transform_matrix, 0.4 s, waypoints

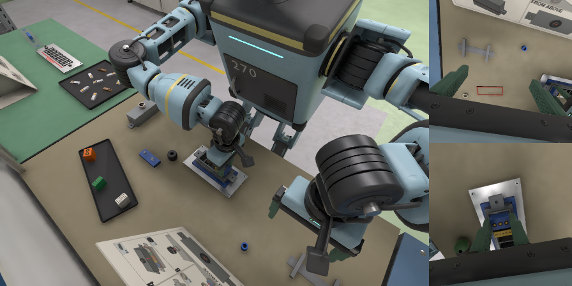R 351 70 905, 1 0 -100, 100 0 1, 31. L 451 327 1067, 0 0 -100, 0 -100 0, 110. Base. Camera 656 293 1504, -47 -41 -78, -65 76 -1
right matrix: 0.000 1.000 0.011 0.351 1.000 0.000 0.003 0.070 0.003 0.011 -1.000 0.905; gripper: 0.031
left matrix: 1.000 0.001 0.000 0.451 0.001 -1.000 -0.001 0.327 0.000 0.001 -1.000 1.067; gripper: 0.110
base: 0.000 0.000 0.000

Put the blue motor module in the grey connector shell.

right matrix: 0.000 1.000 0.013 0.351 1.000 0.000 0.003 0.070 0.003 0.013 -1.000 0.905; gripper: 0.041
left matrix: 1.000 0.001 -0.001 0.451 0.001 -1.000 -0.001 0.327 -0.001 0.001 -1.000 1.066
